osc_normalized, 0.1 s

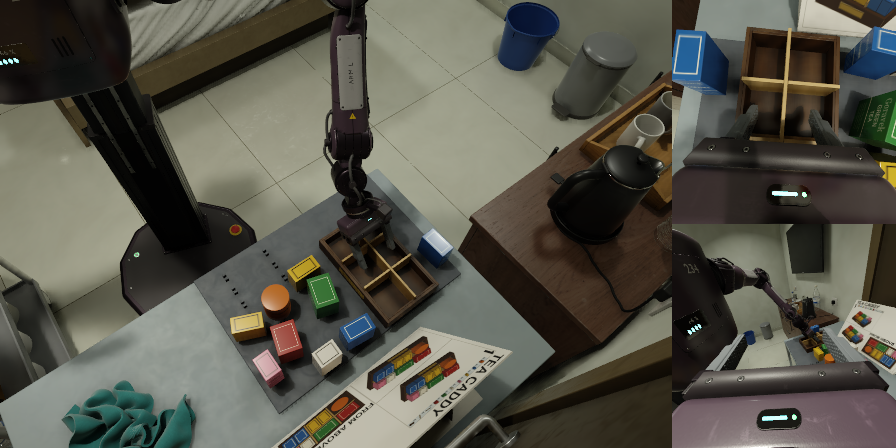R 319 -97 477, -8 99 -7, 99 8 -11, 110. L 437 518 59, 53 19 -83, 35 -94 0, 73. Base. Camera 845 272 1015, -46 16 -87, 29 96 2

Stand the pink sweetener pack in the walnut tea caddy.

[0.000, 0.000, 0.000, 0.000, 0.000, 0.000, -1.00, 0.018, -0.033, 0.075, 0.011, -0.007, -0.042, -0.34, 0.000, 0.000, 0.000]
